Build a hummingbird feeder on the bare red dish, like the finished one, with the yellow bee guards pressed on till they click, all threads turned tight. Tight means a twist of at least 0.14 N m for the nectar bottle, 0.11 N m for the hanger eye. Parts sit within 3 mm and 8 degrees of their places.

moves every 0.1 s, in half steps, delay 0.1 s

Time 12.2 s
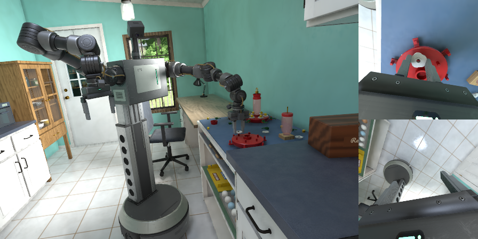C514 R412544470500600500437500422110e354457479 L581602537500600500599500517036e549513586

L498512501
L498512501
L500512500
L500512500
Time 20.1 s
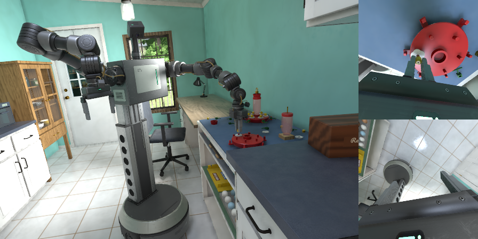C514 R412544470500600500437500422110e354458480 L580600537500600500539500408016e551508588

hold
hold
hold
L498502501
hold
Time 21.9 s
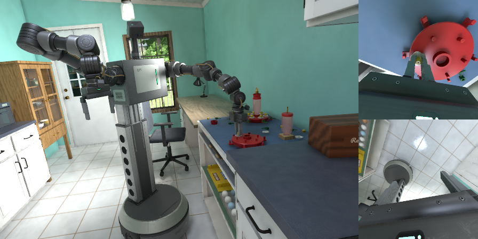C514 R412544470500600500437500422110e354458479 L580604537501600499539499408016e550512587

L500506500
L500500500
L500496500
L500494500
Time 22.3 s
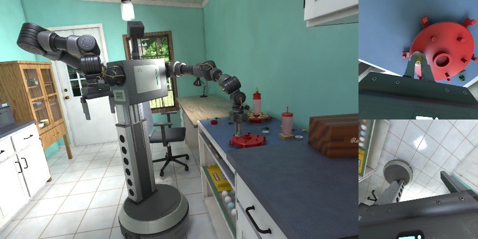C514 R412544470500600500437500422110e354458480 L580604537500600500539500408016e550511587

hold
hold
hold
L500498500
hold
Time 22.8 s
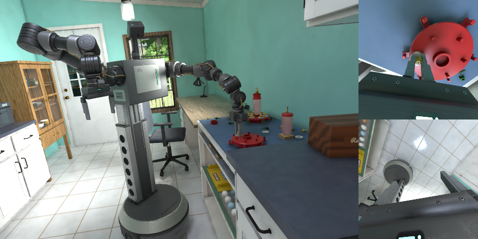C514 R412544470500600500437500422110e354458480 L580604537500600500539500408016e550511587

hold
L500500500
L500502500500500500512
hold
hold
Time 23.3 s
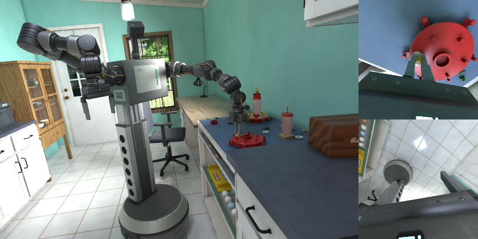C514 R412544470500600500437500422110e354458480 L580604537500600500539500408017e550511587

hold
L501498502
L501482502
L501466506
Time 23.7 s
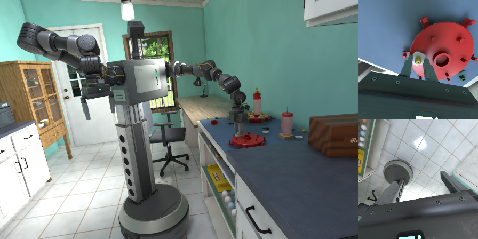C514 R412544470500600500437500422110e354458480 L580604537500600500539500408028e550511587

L504456535500502500500
L508456569500502500503
L512470593500502500500
L512490604500502500500e561468606
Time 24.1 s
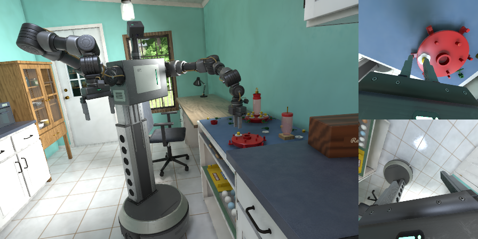C514 R412545469500600500437500422110e354458479 L581595546501600500538500407031e558503597

L512504608501504502500e552480606
L511508606e543484604
L508512605
L511510606500502500500
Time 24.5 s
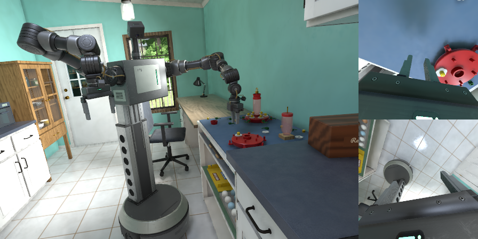C514 R412545470500600500437500422110e354458480 L584596571500600500536500407031e570498624

L512510608
L512510608
L512510608501502502500
L511510606
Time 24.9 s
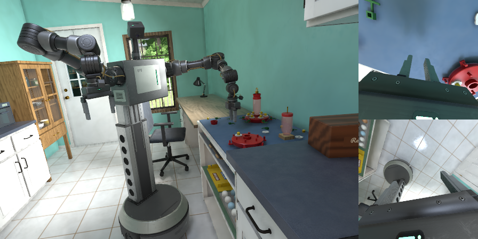C514 R412544470500600500437500422110e354458480 L586598591500600499535499406031e574498640

L511510606500502500500
L511512606500502500500
L511514602e490516589
L511514591502502499500
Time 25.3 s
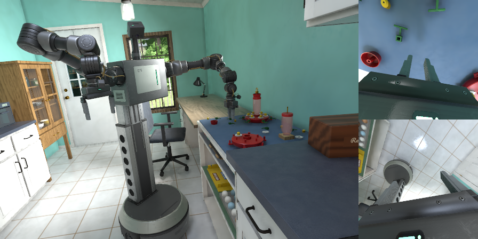C514 R412544470500600500437500422110e354458480 L588600613500600499534499406031e574499661

L509518577
L506520560500502500500
Re500500500 L502518536e493522534
L502516514e496524515
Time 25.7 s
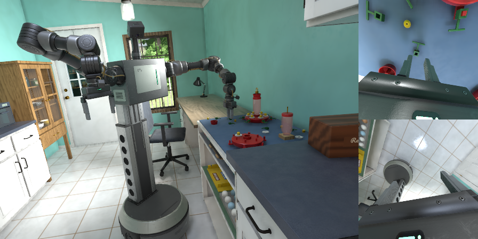C514 R412544470500600500437500422110e354458480 L590604628500600500532500405031e571502675

L501510502
hold
L499500498
hold
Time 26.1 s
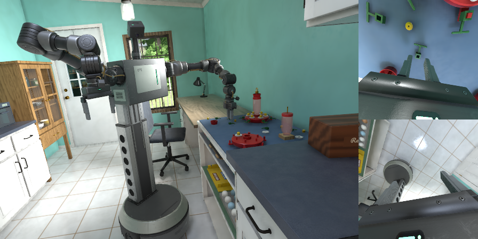C514 R412544470500600500437500422110e354458479 L590606628500600500532500405031e571505677

hold
L500514500500502500500
L500528500
L500538500500502500500
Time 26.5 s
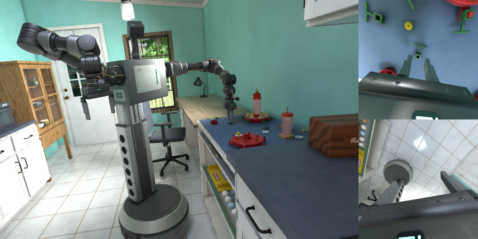C514 R412544470500600500437500422110e354458479 L590608628500600500532500405031e571505677

L500538500500502500500
L498530501
L500520500
hold
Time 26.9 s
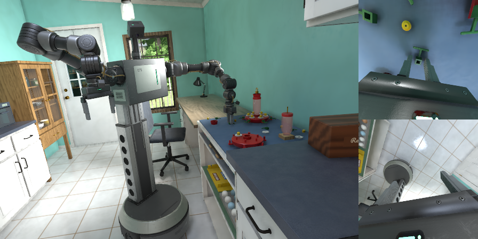C514 R412544470500600500437500422110e354458479 L590615628500600500531500405031e571509675

hold
hold
L500500500500500500477
hold
hold
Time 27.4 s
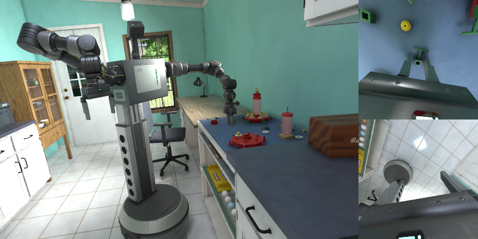C514 R412544470500600500437500422110e354458479 L590615628500600500531500405027e571510674

hold
hold
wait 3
L498482501500504500500
L497462499500510500500
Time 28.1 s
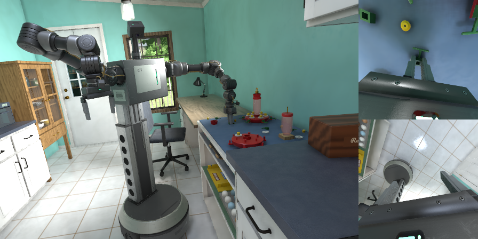C514 R412544470500600500437500422110e354458479 L590615628500600500531500405015e571510674

L497444497500522500500
L492438497500530500500
L484442494500528500500
L478454490501524502500
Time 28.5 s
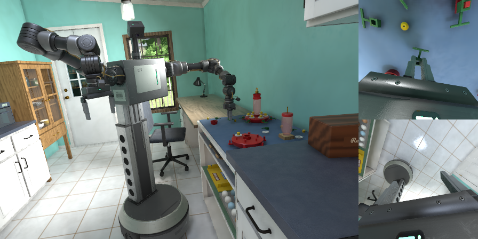C514 R412544470500600500437500422110e354458479 L589605628500600500517500402015e571505677

L479474492501516502500
L482488493500510500500
hold
L497500499500502500500
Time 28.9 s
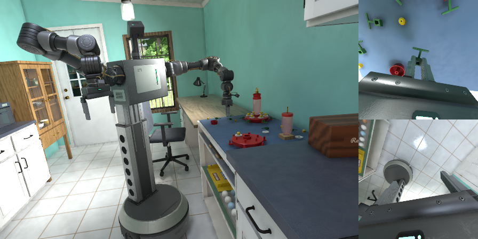C514 R412544470500600500437500422110e354458479 L585599626500600500505500400015e570501678

L500500500
hold
hold
B500500496
B500500485
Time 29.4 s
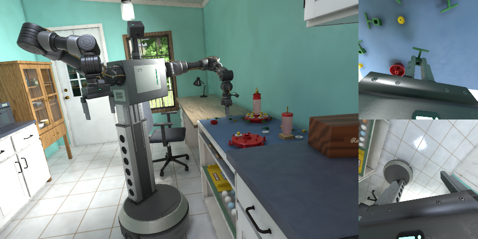C514 R412544470500600500437500422110e354458479 L584599626500600500504500400015e570501678

B500500476
R497500499 Le501490491 B500500477
B501500488
R500500500 B508500492
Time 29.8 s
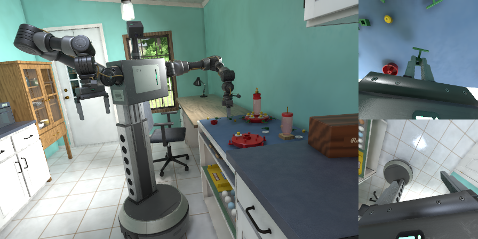C514 R404544471500600500433500426110e347458484 L585599617500600500498500400015e574501669

B520500486
B532499475
L505506491 B543499465
L502502488 B552498459
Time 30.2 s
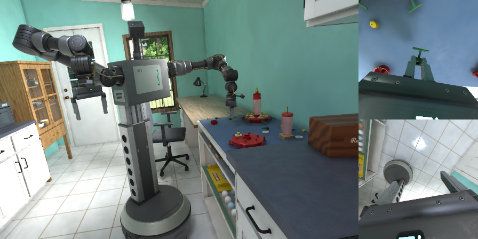C514 R403544468500600499429500429110e346458482 L590598605500600499494499400015e582500657

R498504494 B558498454
B561497451
B562497451
B561497452
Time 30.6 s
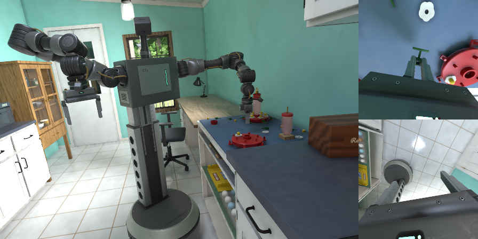C514 R401544453500600500420500440110e346458477 L605599563500600500480500402015e604500616

B557498455
R497500499 B552498459
B544498465
B533499474
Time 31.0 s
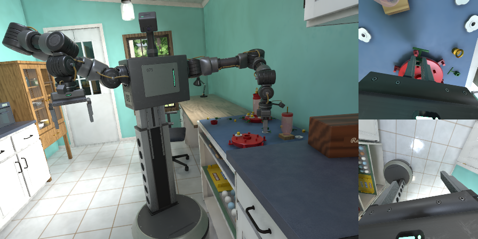C514 R397544439500600500413500451110e346458471 L615599519500600500466500406015e621500573

R498498505 B521499485
R501496506 L499498509 B509499493
hold
hold
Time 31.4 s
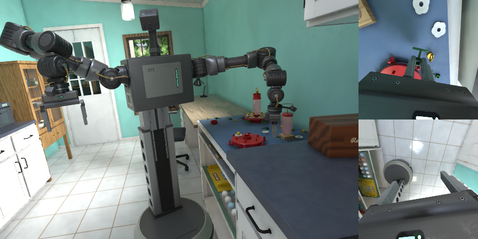C514 R394545433500600501410500456110e346458468 L617599501500600500461500408015e626500554

L499498503
hold
hold
hold
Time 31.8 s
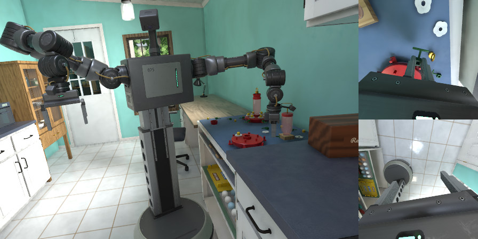C514 R394544434500600500410500456110e346458468 L616599503500600500461500408015e626500555

hold
hold
hold
hold
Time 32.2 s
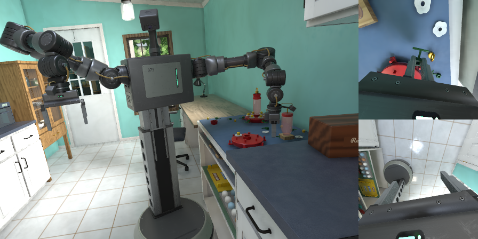C514 R394544434500600500410500456110e346458468 L616599503500600500461500408015e626500555

L487498499 B500500500
L475496502500504500500
L473500503500514500500
L479504502500526500500
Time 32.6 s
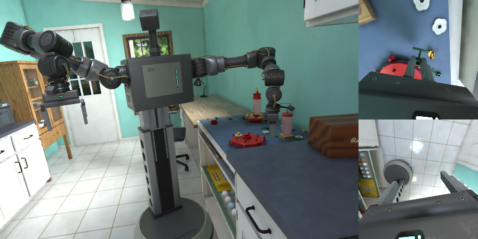C514 R394544434500600500410500456110e346458468 L614598503500600500460500408015e626500555

L481508502500532500500
L481508502500534500500
L481510502500536500500
L478512501500536500500
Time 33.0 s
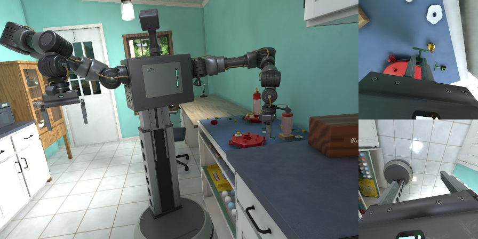C514 R394544434500600500410500456110e346458468 L610600503500600500442500419015e625500554

L477512501500534500500
L478512501500530500500
L481510502500524500500
L483508501501520502500
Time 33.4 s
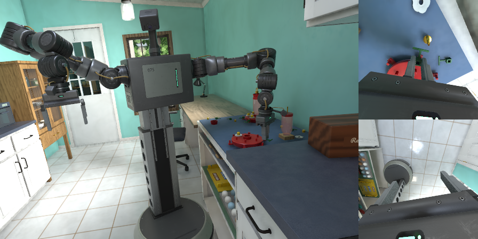C514 R394544434500600500410500456110e346458468 L605602503500600500424500435015e625502551

L489506500500514500500
L494504501500508500500e500514500
L498506501
L501506502
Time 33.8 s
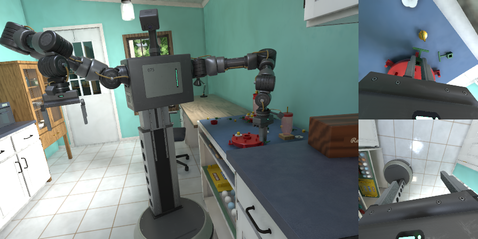C514 R394544434500600500410500456110e346458468 L603604503500600500417500444015e625503550

L500506500
hold
L500502500
hold
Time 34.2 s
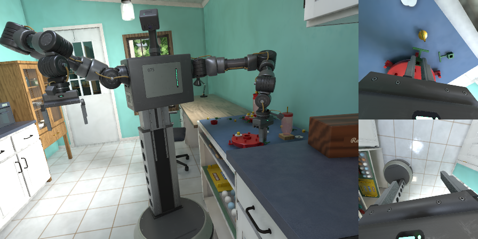C514 R394544434500600500410500456110e346458468 L603605503500600500417500444015e625504550

hold
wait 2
L502502499500502500500
L502504499
L502508499
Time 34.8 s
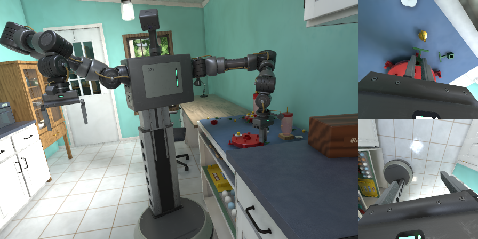C514 R394544434500600500410500456110e346458468 L603605503500600500417500445015e625505550

L501512502
L501512502
L500512500
L500512500
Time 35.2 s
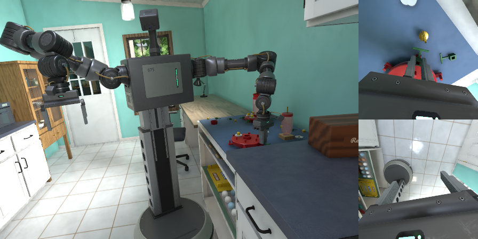C514 R394544434500600500410500456110e346458468 L603607503500600500417500445015e625506550

L500512500
L500512500
L500512500
L500508500500500500511
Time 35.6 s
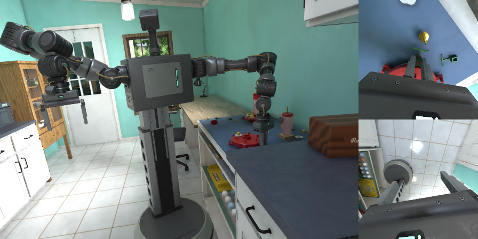C514 R394544434500600500410500456110e346458468 L603610503500600500417500445015e625507549

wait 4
L500500500
hold
hold
L500482500
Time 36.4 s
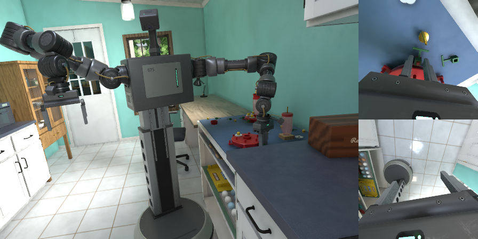C514 R394544434500600500410500456110e346458468 L603611503500600500417500445026e625508549

L504462498500496500526
L520444485500486500500
L541442469500476500500
L564462451500470500500
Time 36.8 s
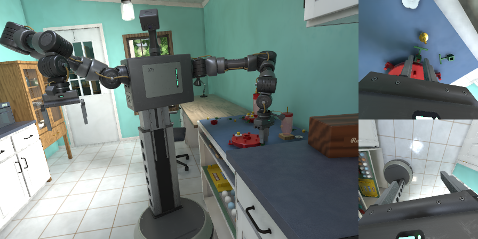C514 R394544434500600500410500456110e346458468 L605604502500600500419500441026e625504551

L579490440500468500500e490490463
L580510439500470500500
L577516441499474498500
L563520453499480498500
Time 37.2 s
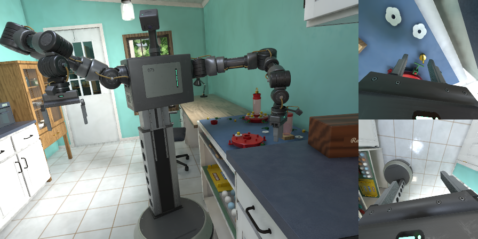C514 R394544434500600500410500456110e346458468 L619600491499600500434500425052e624502545

L548522464499488498500
L526522480
L510518493
L502510499500500500500
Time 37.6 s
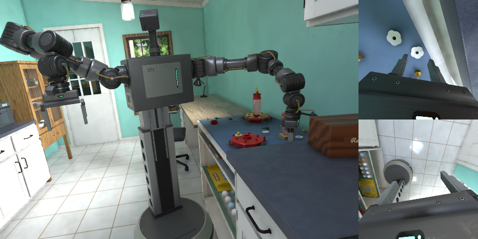C514 R394544434500600500410500456110e346458468 L630604483500600500442500419052e621506536

hold
hold
hold
L502516504500496500500
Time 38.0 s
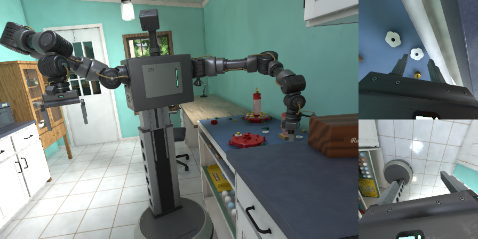C514 R394544434500600500410500456110e346458468 L630606483500600500442500419052e621506536

L502530506500494500500
L502542506
L502540504500498500500
L499532503
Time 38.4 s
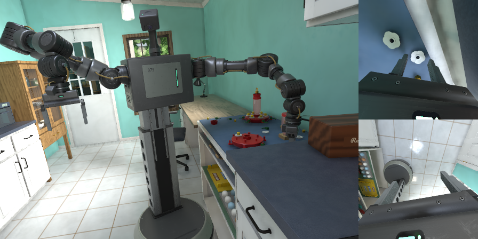C514 R394544434500600500410500456110e346458468 L630612484500600500444500417052e621510535

L500520500
L500510500
hold
hold
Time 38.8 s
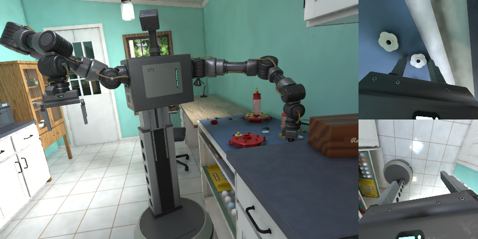C514 R394544434500600500410500456110e346458468 L630616484500600500444500417052e620513535

L500500500499500498480
hold
hold
hold
hold
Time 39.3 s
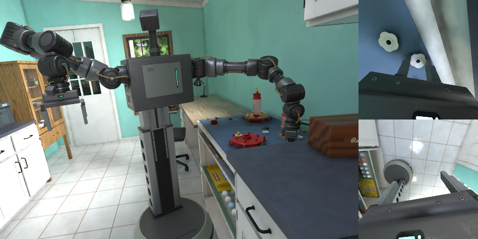C514 R394544434500600500410500456110e346458468 L630616484501600500444500417036e620513535

hold
L500500500500500500495
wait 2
L498482501500502500500
L494462502500508500500
L486440508500518500500
Re498500501 L471430519501528502500e510448528
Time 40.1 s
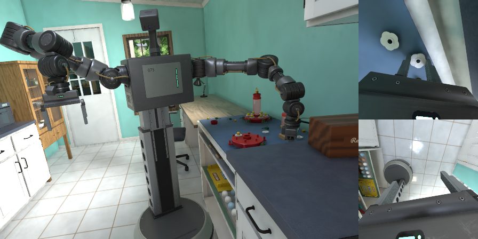C514 R394544434500600500410500456110e346458468 L630612484501600499442500418036e621510536

L456438525501534502500
L444454533501536502500
L432470540502536499500
L425480543500536500500
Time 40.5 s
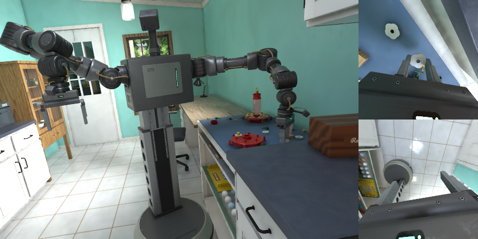C514 R394544434500600500410500456110e346458468 L622600489500600500425500434036e623502543

L417488549501536502500
L409492552501536502500
L406494554500536500500
L409496552500536500500e500492500
